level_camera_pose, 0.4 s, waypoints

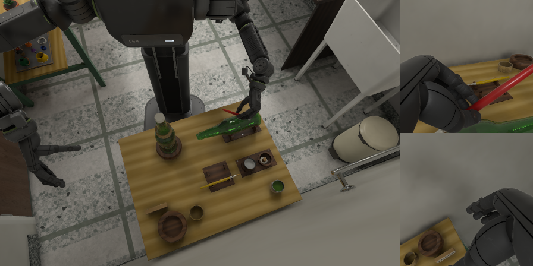R -314 576 133, 75 65 -8, -39 34 -85, 81, tips 13 -10 103, 18 89 104, 3 90 105, -11 90 102, -24 88 86. L 178 840 409, -62 70 -35, -33 17 93, 6, tips 11 -27 105, 18 -45 106, 3 -47 106, -11 -47 103, -23 -42 91. Base. Camera 998, 2 93 36, 100 -2 0
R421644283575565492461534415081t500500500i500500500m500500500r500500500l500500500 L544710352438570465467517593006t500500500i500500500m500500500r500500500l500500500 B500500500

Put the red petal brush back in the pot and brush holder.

L543708353437570465467517593000t502487496i500508497m500502499r500502499
